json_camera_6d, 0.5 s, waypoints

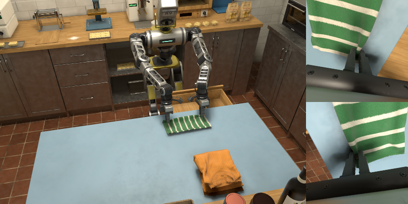R 91 114 1626, 7 89 46, 21 44 -88, 9. L 308 80 1660, 7 89 45, -21 -43 88, 10. Base. Camera 1932, -2 -79 -62
{"right": {"position": [0.091, 0.114, 1.626], "rotation": [0.976, -0.154, 0.154, 0.207, 0.436, -0.876], "gripper": 0.009}, "left": {"position": [0.308, 0.080, 1.660], "rotation": [-0.975, 0.158, -0.159, -0.212, -0.430, 0.877], "gripper": 0.010}, "base": [0.000, 0.000, 0.000]}

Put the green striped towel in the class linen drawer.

{"right": {"position": [0.091, 0.119, 1.626], "rotation": [0.976, -0.152, 0.157, 0.207, 0.423, -0.882], "gripper": 0.005}, "left": {"position": [0.310, 0.086, 1.661], "rotation": [-0.975, 0.154, -0.159, -0.210, -0.419, 0.883], "gripper": 0.005}, "base": [0.000, 0.000, 0.000]}
